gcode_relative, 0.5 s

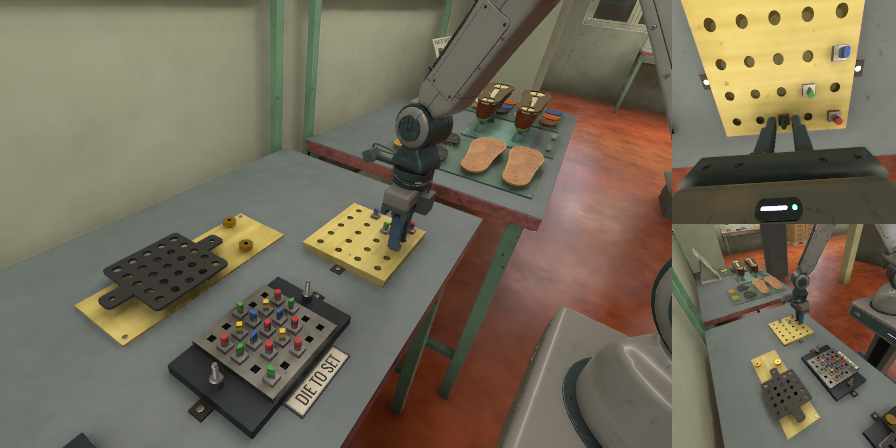R 447 -193 41, 0 0 -100, 10 -100 0, 22. Base. Camera 209 360 448, 48 -69 -55, -78 -62 9

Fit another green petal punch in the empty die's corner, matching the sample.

G91 G1 X-0.2 Y0.1 Z3.4 A0.0 B0.0 C0.0 S0.0
